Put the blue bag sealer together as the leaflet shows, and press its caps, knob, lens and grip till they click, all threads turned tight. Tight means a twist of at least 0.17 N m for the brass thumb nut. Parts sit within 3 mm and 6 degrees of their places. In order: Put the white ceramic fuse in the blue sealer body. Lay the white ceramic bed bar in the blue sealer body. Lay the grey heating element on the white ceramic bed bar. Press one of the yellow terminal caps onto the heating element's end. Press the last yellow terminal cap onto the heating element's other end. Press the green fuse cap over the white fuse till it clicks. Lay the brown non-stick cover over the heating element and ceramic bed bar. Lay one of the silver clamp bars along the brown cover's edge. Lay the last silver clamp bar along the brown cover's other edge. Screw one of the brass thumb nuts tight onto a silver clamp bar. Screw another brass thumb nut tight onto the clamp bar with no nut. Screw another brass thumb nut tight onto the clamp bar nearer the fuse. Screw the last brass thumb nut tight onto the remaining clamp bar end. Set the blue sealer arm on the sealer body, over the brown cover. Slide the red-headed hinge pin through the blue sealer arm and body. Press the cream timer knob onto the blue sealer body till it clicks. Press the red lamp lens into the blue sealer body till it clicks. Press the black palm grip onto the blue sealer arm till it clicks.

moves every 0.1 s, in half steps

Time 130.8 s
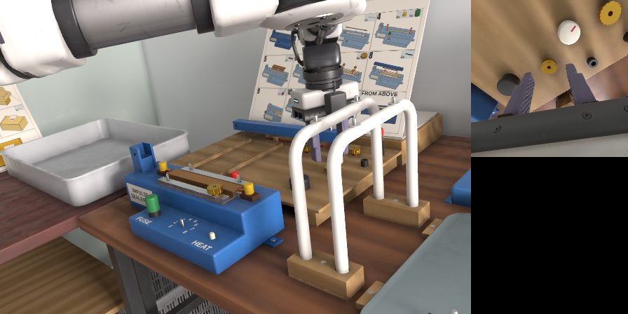C520 R535576443500600500594501533046e518499356

R500518500
R500526500500502500500
R500530500
R500524502
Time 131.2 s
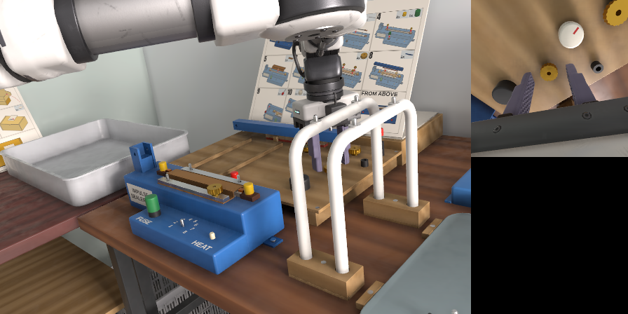C520 R535582443499600500595501532046e518502357

R500516502
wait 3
R500500498500500500460
R500500498500500500460
R500500500500500500460
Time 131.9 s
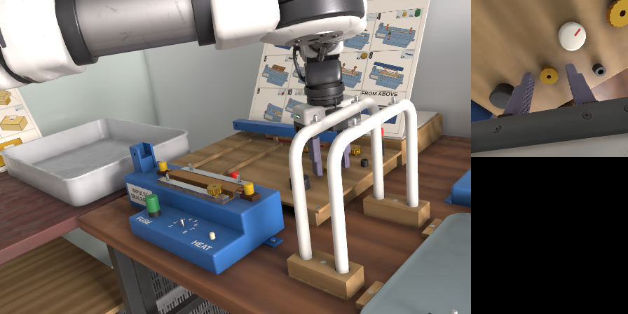C520 R535583443500600500595500532046e518503357

hold
hold
R500500500500500500467
hold
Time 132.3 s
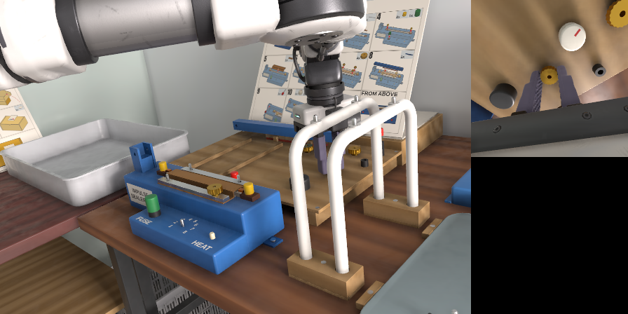C520 R535583443500600500595500532023e518503357

hold
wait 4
R498484500
R498464498500496500500
R489436495500482500500
